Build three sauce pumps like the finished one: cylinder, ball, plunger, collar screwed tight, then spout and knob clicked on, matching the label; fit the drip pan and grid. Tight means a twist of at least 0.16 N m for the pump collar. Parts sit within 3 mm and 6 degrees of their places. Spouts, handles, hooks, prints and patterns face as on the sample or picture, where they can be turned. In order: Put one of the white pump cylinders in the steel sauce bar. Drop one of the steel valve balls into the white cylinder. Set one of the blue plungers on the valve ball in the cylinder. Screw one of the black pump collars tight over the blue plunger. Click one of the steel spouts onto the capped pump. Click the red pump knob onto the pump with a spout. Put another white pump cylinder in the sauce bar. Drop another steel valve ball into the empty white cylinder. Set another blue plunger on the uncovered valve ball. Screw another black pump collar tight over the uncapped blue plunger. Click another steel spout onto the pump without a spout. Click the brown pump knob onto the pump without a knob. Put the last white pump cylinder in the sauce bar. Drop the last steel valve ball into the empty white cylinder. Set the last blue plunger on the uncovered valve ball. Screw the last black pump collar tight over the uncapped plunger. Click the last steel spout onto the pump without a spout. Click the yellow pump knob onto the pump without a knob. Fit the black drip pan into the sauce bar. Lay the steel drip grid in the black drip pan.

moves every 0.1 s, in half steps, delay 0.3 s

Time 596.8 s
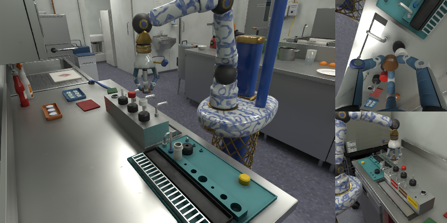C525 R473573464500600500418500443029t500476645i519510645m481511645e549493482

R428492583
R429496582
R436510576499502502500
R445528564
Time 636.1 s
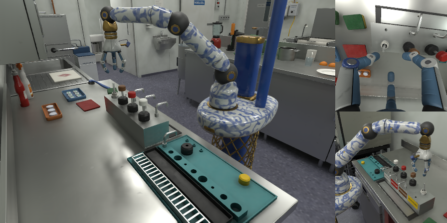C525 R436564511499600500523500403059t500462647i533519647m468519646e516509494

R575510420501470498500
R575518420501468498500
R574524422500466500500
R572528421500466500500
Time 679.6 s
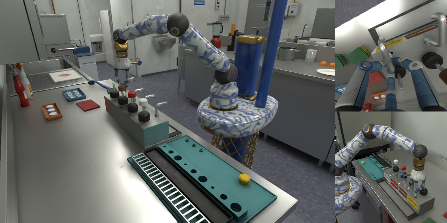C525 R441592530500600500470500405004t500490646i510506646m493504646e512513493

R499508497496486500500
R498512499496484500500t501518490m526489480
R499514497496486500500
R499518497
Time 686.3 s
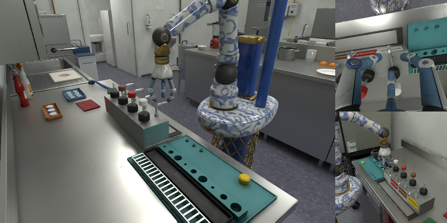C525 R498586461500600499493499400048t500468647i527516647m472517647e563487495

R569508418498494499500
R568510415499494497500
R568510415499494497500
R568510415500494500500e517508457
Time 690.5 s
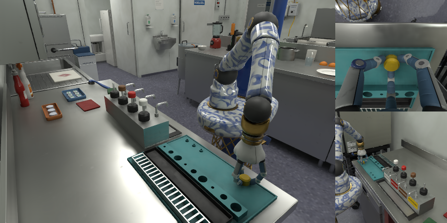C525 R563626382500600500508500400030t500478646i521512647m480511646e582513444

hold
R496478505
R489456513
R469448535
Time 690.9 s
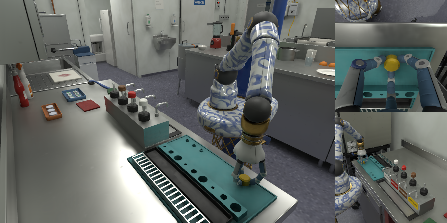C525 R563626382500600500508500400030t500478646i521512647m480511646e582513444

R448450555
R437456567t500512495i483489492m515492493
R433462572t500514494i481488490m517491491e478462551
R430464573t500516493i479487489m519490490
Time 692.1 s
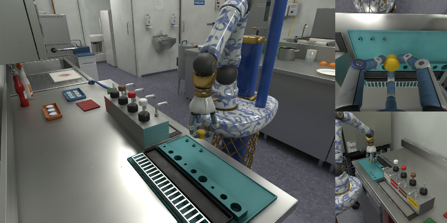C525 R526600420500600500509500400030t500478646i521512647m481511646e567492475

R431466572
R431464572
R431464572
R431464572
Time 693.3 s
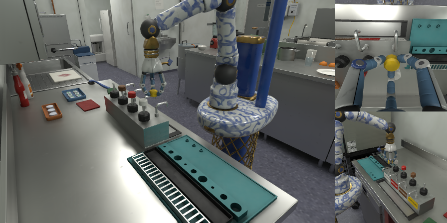C525 R480577467501600500509500400030t500478646i521512647m481511646e556490487

R430466573t500515494i480488489m517491492
R430468573t500517493i478486488m519490490
R429468575
R428472575
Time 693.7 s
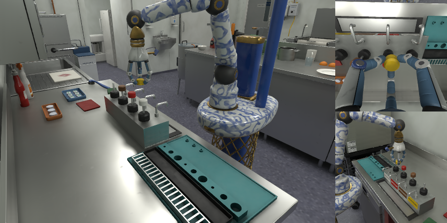C525 R465569482500600499509499400030t500478646i521512647m481511646e546493485

R428478575501502503500i478487488
R427484576
R429490577
R429506575
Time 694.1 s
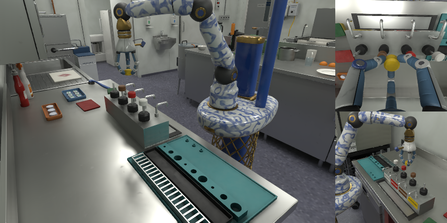C525 R449563498500600500509500400030t500478646i521512647m481511646e530500486

R431524572
R442552559
R460572542e458544518
R479566520
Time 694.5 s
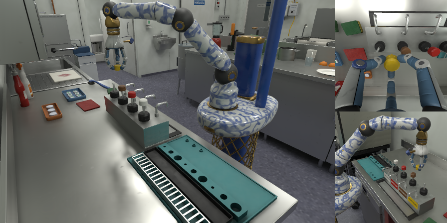C525 R434564514501600500509500400030t500478646i521512647m481511646e512513496

R493550506
R500526500
Rt501514494i481488490m516491492
Rt501512495i483489492m514492494
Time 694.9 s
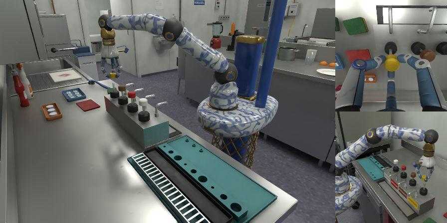C525 R428578520500600500509500400030t500478646i521512647m481511646e506519498

Rt501511495m513493494
hold
hold
R497512501
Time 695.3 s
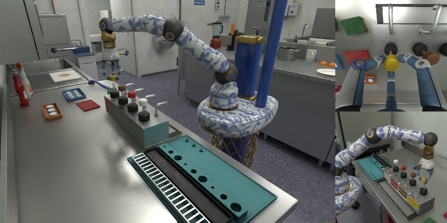C525 R428579520500600500509500400030t500478646i521512647m480511646e506519498

R496524500
R496528499
R498522499
R502512501
hold
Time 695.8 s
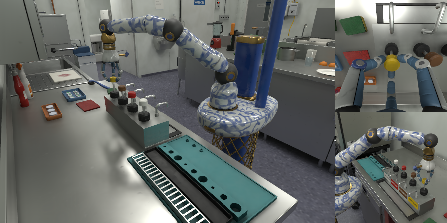C525 R428582520500600500509500400030t500478646i521512647m480511646e506520497

hold
hold
R500510500t501520491i474484484m523487487
R500520500t501530483i462478471m535480475
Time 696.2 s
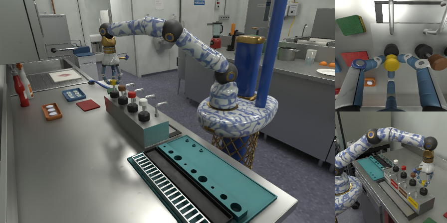C525 R428585520500600500509500400030t500478646i521512647m480511646e506520497

R500528500t501534478i458476464m539477468
R498534499t501537474i456474458m543476461
R498532499t500540471i453473454m546474454
Rt500540470i452473452m547473451
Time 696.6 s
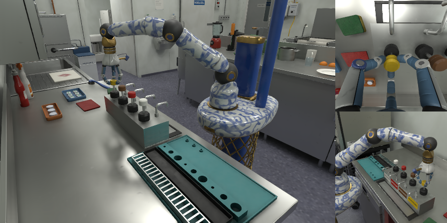C525 R428585520499600500509500400028t500479646i521512646m481511646e506520497

hold
Rt500537472
hold
hold
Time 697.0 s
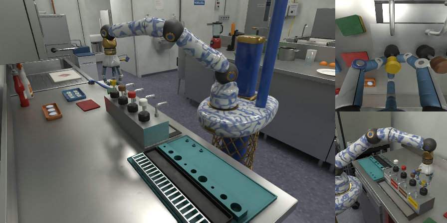C525 R428587521499600500508500400026t500482643i521509645m480511645e506520497

R498528499
R499532497
hold
R499530497
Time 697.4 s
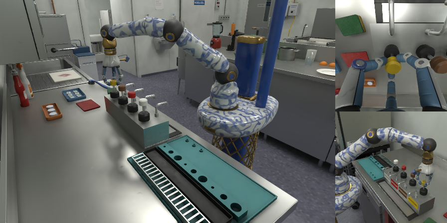C525 R428587521499600500508500400026t500483643i522508645m481513645e506520497

hold
hold
R500512500
R499498502t500528483i458481468m538474468
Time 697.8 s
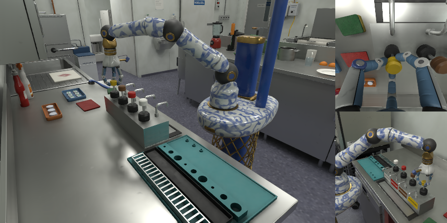C525 R428587521498600500508500400026t500484642i523506645m482514645e506520497

R499496502t500510496i482494493m514488493
Rt500498500i498506501m495495501
Rt500495501i511517508m492493502
Rt500495500i513517508m493494501
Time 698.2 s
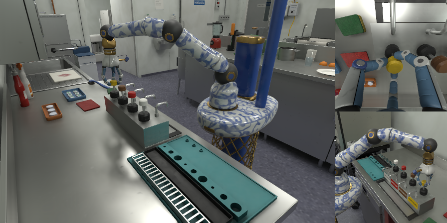C525 R427587521499600500508500400024t500487641i522492642m490522644e505521498

Rt500496501i508513505m498498500
Rt500492502i507512503m495502500
Rt500490503i507511502m492502500
Rt500489503i507511501m491501500
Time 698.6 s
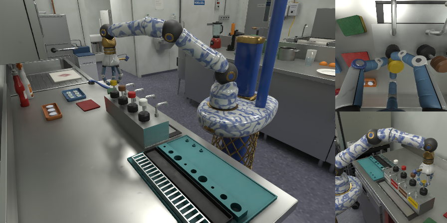C525 R427586521500600500508500400030t500482642i525499644m480516646e505520497

Rt500492503i500509501m495499501
Rt500495502
Rt500497501
Ri498500500
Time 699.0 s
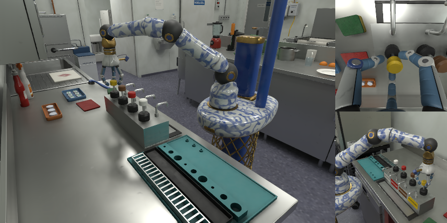C525 R427586521500600500509500400048t500471645i532513646m472518646e505520497

Ri499500500
hold
Rt500503500i497499500m502498500
R505494493i496498499m504497499
R507488488t500506498i492495497m509495497
R504490489t500503500i497498500m504498500
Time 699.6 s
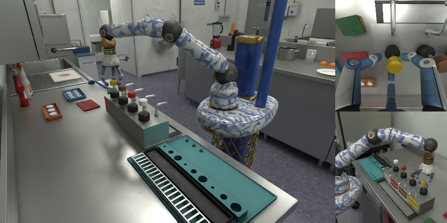C525 R427586521500600500509500400050t500467646i529517647m472517647e505520497

Rt500508501i494496501m507496501
Rt500509501i493496501m507496501
Rt500502500i497498500m504498499
Rt500506497i492495496m510494495
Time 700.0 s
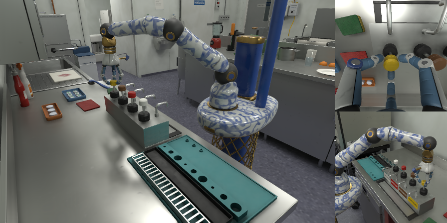C525 R428585519500600500509500400037t500473646i523513645m478513646e506519496

Rt500510494i486492492m515491491
Rt500508496i490495495m511494495
hold
R500500504
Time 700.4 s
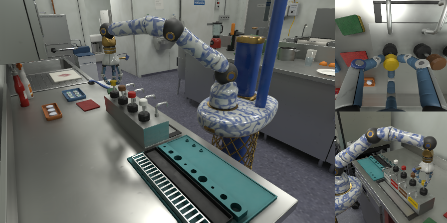C525 R428585519500600500509500400031t500476647i521511646m480511646e506519496

R499500508m510495495
hold
hold
hold
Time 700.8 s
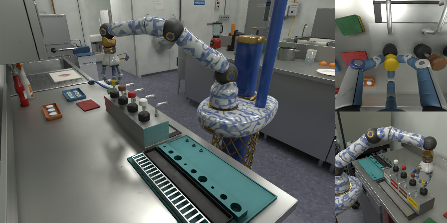C525 R428585520500600500509500400030t500476646i520511646m480511646e506519497

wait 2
Rt500504498i496497498m505497498
Rt500499500i499500500m501500500
Ri501500500m499500500
Rt500498500i501501500m499501500
Rt500498500i502501500m498501500
Rt500497500i502501500m498501500
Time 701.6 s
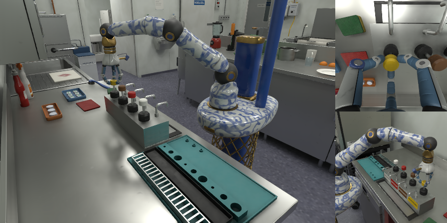C525 R428585520500600500509500400033t500474646i522512646m479512646e506519497

Rt500495500i506503500m493504500
Rt500495500
hold
Ri502502501
Rt500499501
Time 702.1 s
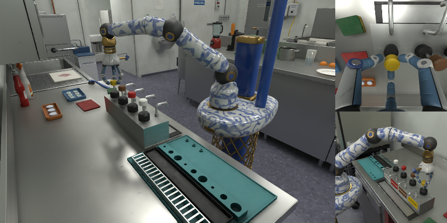C525 R428585520500600500509500400044t500469646i526515646m474515646e506519497

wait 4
R497498503
R492498503
R490500505
R491500505
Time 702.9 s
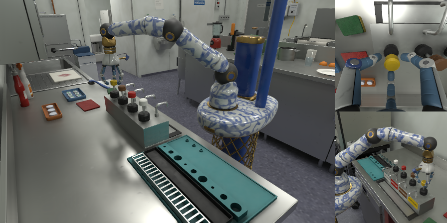C525 R428585520500600500509500400049t500467647i528517647m471516646e506520497

hold
hold
hold
R498500499
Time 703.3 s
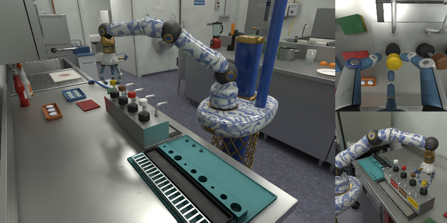C525 R426585521500600500509500400049t500467647i528517647m471516646e504521498

hold
hold
hold
R497498497
R494498493
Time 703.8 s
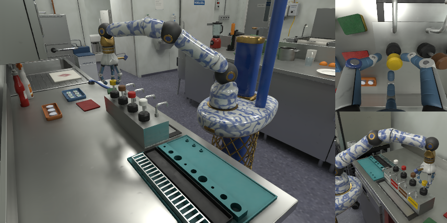C525 R426585521500600500509500400049t500467647i528517647m471516646e504522499

R493500491
R492500493
R490498492
R491498494
